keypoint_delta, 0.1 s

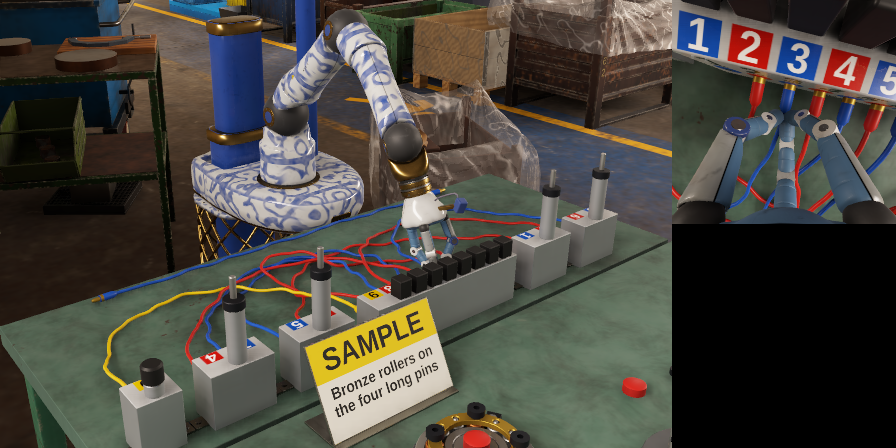R 192 707 1389, 28 93 -24, -91 18 -36, 0, tips 0 -9 147, 6 5 148, -2 6 143. Base. Camera 764, 0 40 91, 100 1 0

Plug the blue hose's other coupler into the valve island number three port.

R498500502559486521443510475t500543460i454472433m538474447 B500500500
